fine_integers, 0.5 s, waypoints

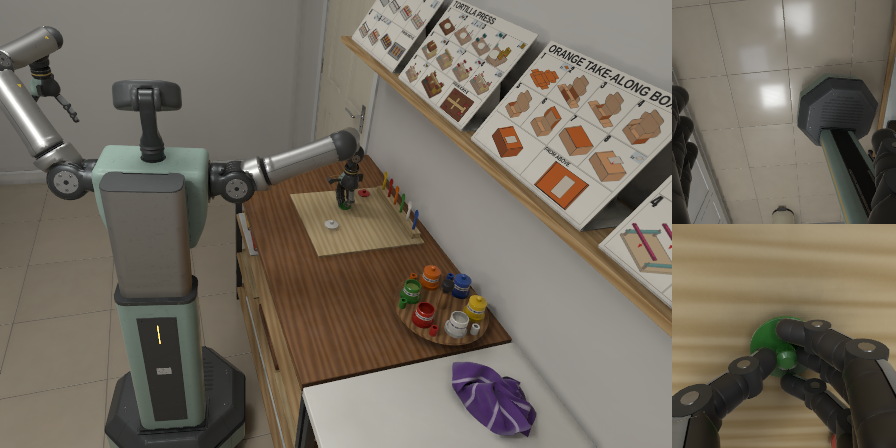R 395 -674 40, 7 1 -100, 96 27 7, 12, tips 0 -14 144, 23 4 144, 0 16 147, -23 3 145. L 490 413 319, 0 0 -100, 0 -100 0, 126, tips 0 76 145, 23 -74 147, 0 -74 147, -23 -74 147. Base. Camera -1219 -258 1104, 79 -19 -58, -15 -98 12
39458,-67429,4003,18691,24650,817,1190,0,-1386,14412,2303,399,14437,0,1573,14705,-2303,289,14458,48979,41278,31916,31415,3,-31,12610,0,7574,14486,2303,-7408,14653,0,-7408,14653,-2303,-7407,14654,0,0,0

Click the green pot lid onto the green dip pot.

37020,-68042,9184,18691,24650,817,0,0,-619,14099,2303,337,14470,0,751,14411,-2303,234,14429,49002,41285,31906,31418,4,-14,12610,0,7574,14486,2303,-7408,14653,0,-7408,14653,-2303,-7407,14653,-2,-2,-4
